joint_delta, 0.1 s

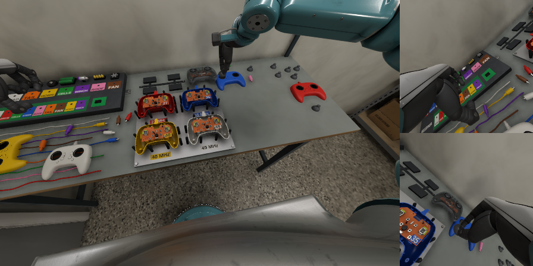R joints 115 43 -94 107 64 -75 68, 606 -175 113, 0 0 -100, 100 0 0, 1, tips 15 34 124, 16 56 126, 6 44 67. L joints 115 79 -86 119 74 -73 42, 528 361 142, 0 0 -100, -100 -1 0, 28, tips 16 -17 107, 16 -77 108, 6 -43 74. Torso joints 166. Base. Camera 199 -13 400, 50 -10 -86, -19 -98 0

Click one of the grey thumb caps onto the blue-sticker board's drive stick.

R505427503511494461574499t501506499i501495498m500500500 L500501500500501500500499t500500500i500500500m500500500
